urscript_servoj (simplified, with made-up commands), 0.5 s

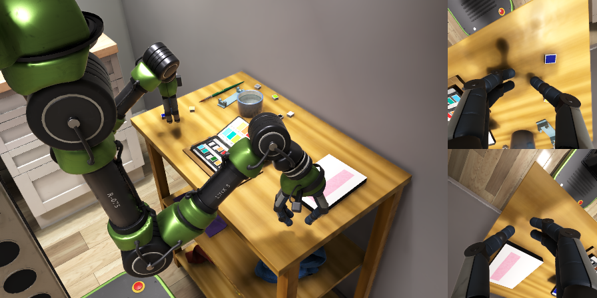R joints 19 0 133 -19 -97 -158, 424 -378 62, 0 0 -100, -65 76 0, 25, tips 0 -21 145, 12 21 147, -12 20 147. L joints -18 1 128 -42 -111 -124, 439 178 40, 1 -1 -100, 51 86 0, 25, tips 0 22 146, 12 -20 146, -12 -20 147. Torso joints 563. Base. Camera -32 -770 771, 43 63 -65, 79 -61 -6
right: servoj([0.3349, 0.0027, 2.3219, -0.3319, -1.6919, -2.7610])
right: rq_move(205)
right: set_thumb([0.000, -0.021, 0.145])
right: set_index([0.012, 0.021, 0.147])
right: set_middle([-0.012, 0.020, 0.147])
left: servoj([-0.3088, 0.0159, 2.2275, -0.7301, -1.9379, -2.1696])
left: rq_move(205)
left: set_thumb([0.000, 0.022, 0.146])
left: set_index([0.012, -0.020, 0.146])
left: set_middle([-0.012, -0.020, 0.147])
set_torso([0.563])
set_base([0.000, 0.000, 0.0000])

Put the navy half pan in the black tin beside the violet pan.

right: servoj([0.3344, 0.0026, 2.3219, -0.3329, -1.6918, -2.7610])
right: set_thumb([0.000, -0.022, 0.145])
right: set_index([0.012, 0.020, 0.147])
right: set_middle([-0.012, 0.021, 0.147])
left: servoj([-0.1586, -0.0083, 2.2305, -0.7419, -1.9342, -2.1540])
left: rq_move(204)
